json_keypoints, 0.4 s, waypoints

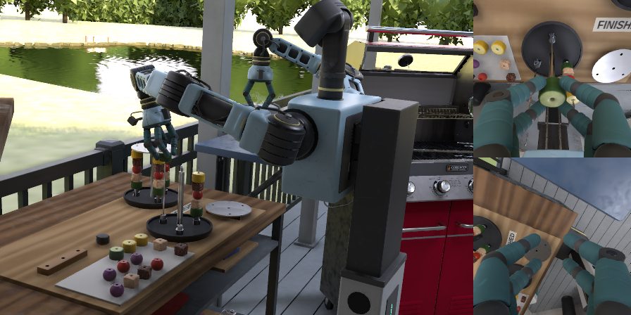R 442 -373 338, -1 0 -100, -88 -48 0, 27, tips 19 -22 131, 19 22 131, -19 22 131, -19 -22 131. L 512 56 235, -34 -2 -94, 8 -100 0, 15, tips 19 16 130, 19 -15 131, -19 -16 131, -19 15 131. Base. Camera -467 1403 639, 47 -85 -24, -87 -50 6
{"right": {"points": [443.1, -373.1, 458.3, 463.1, -361.7, 338.2, 421.8, -384.2, 338.4], "thumb": [18.6, -21.6, 131.3], "index": [18.6, 21.6, 131.3], "middle": [-18.6, 21.6, 131.3], "ring": [-18.6, -21.9, 131.3]}, "left": {"points": [552.5, 58.8, 347.7, 512.9, 38.5, 234.9, 510.2, 73.2, 235.0], "thumb": [18.8, 16.1, 130.5], "index": [18.6, -14.8, 130.8], "middle": [-18.6, -15.9, 130.7], "ring": [-18.6, 15.5, 131.1]}, "base": [0.0, 0.0, 0.000]}

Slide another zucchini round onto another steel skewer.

{"right": {"points": [443.1, -373.5, 458.1, 463.2, -362.1, 338.0, 421.7, -384.8, 338.2], "thumb": [18.6, -21.8, 131.3], "index": [18.6, 22.0, 131.3], "middle": [-18.6, 22.0, 131.3], "ring": [-18.6, -22.3, 131.3]}, "left": {"points": [552.6, 59.5, 237.1, 512.5, 46.5, 124.3, 510.9, 66.5, 124.4], "thumb": [18.2, 12.8, 129.4], "index": [18.6, -8.7, 128.7], "middle": [-18.6, -9.6, 128.5], "ring": [-18.6, 8.5, 128.8]}, "base": [-0.1, 0.1, 0.000]}
